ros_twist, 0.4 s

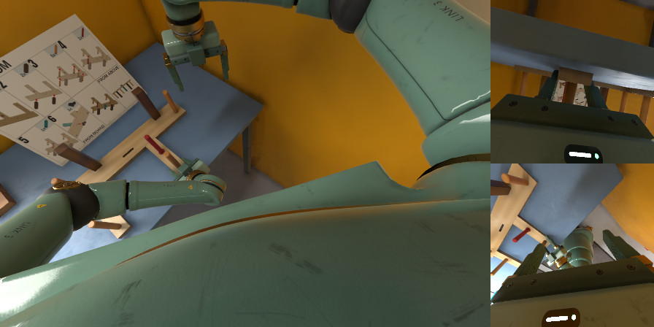R 512 -44 267, -1 -1 -100, 1 -100 1, 110. L 414 122 17, 72 48 -50, -55 84 0, 48. Base. Camera 111 -37 629, 37 -11 -93, -30 -95 -1

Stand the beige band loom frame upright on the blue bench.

right_twist: {linear: {x: 0.000, y: 0.000, z: 0.000}, angular: {x: 0.00, y: 0.00, z: 0.00}}
right_gripper: {position: 0.110}
left_twist: {linear: {x: 0.002, y: -0.002, z: 0.084}, angular: {x: -0.21, y: 0.29, z: 0.00}}
left_gripper: {position: 0.038}
cmd_vel: {linear: {x: 0.000, y: 0.000}, angular: {z: 0.000}}
